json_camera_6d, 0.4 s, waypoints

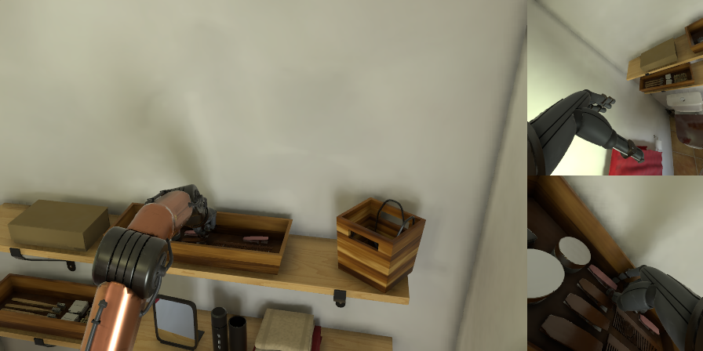R -150 155 1260, 4 83 55, 26 -54 80, 0, tips 16 45 100, 17 78 105, 5 25 70, -8 29 51. L -557 40 753, 0 90 44, 55 37 -75, 81, tips 13 10 103, 18 -89 104, 3 -89 105, -11 -90 102. Camera 715, 0 -90 -44
{"right": {"position": [-0.150, 0.155, 1.260], "rotation": [-0.965, -0.113, 0.235, 0.258, -0.543, 0.799], "gripper": 0.000, "thumb": [0.016, 0.045, 0.100], "index": [0.017, 0.078, 0.105], "middle": [0.005, 0.025, 0.070], "ring": [-0.008, 0.029, 0.051]}, "left": {"position": [-0.557, 0.040, 0.753], "rotation": [0.837, -0.243, 0.491, 0.548, 0.369, -0.751], "gripper": 0.081, "thumb": [0.013, 0.010, 0.103], "index": [0.018, -0.089, 0.104], "middle": [0.003, -0.089, 0.105], "ring": [-0.011, -0.090, 0.102]}}

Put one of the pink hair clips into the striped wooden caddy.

{"right": {"position": [-0.160, 0.155, 1.264], "rotation": [-0.968, -0.110, 0.225, 0.248, -0.549, 0.798], "gripper": 0.000, "thumb": [0.015, 0.046, 0.100], "index": [0.018, 0.077, 0.105], "middle": [0.005, 0.024, 0.068], "ring": [-0.008, 0.031, 0.050]}, "left": {"position": [-0.557, 0.040, 0.754], "rotation": [0.837, -0.243, 0.491, 0.547, 0.370, -0.751], "gripper": 0.081, "thumb": [0.013, 0.010, 0.103], "index": [0.018, -0.089, 0.104], "middle": [0.003, -0.089, 0.105], "ring": [-0.011, -0.090, 0.102]}}
